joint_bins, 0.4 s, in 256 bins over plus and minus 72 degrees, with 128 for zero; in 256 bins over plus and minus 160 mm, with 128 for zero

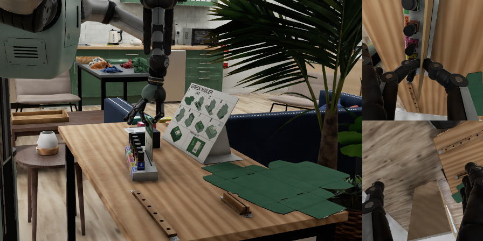R joints 164 55 -134 131 -84 42 63, 366 -303 499, 0 0 -100, 0 100 0, 126, tips 0 -75 145, 23 74 147, 0 74 147, -23 74 147. L joints 95 80 -117 117 -74 -1 -46, 343 408 174, -13 -8 -99, 98 14 -14, 0, tips 0 8 144, 23 -89 140, 0 -7 146, -23 -77 145. Torso joints 852. Base. Camera 366 -1249 566, 6 97 -22, 100 -5 3

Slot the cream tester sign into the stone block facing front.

128 128 128 128 128 128 128 255 128 128 128 128 128 128 128 128 128 128 128 128 126 127 127 127 130 127 127 0 128 128 128 128 128 128 128 128 128 128 128 128 128 128 128 128
